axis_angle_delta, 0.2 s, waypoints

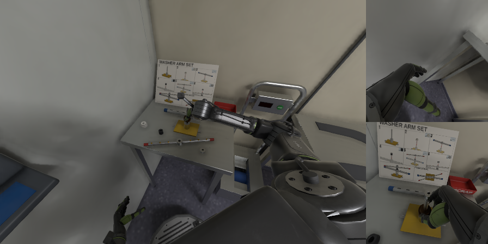R 539 -265 948, 37 30 -88, 62 -79 -1, 14, tips 15 27 124, 16 68 124, 6 44 66, -10 41 58, -22 41 53. L 321 131 686, 51 -76 -41, -75 -62 23, 96, tips 15 12 123, 21 -106 124, 4 -106 125, -13 -107 122, -28 -104 102. Base. Head -24 45. Camera 95 -35 1415, 64 -29 -71, -41 -91 0

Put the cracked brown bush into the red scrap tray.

right position: 0.0 0.1 3.8; gripper: 0.0; thumb: 0.1 0.4 -0.1; index: 0.0 -0.3 -0.1; middle: 0.0 0.0 0.0; ring: 0.0 0.0 0.0; little: 0.0 0.0 0.0
left position: 0.0 0.0 0.0; rotation: -0.98 -0.21 -0.06 0.1
base: 0.0 0.0 0.0
head: 0.1 -0.1
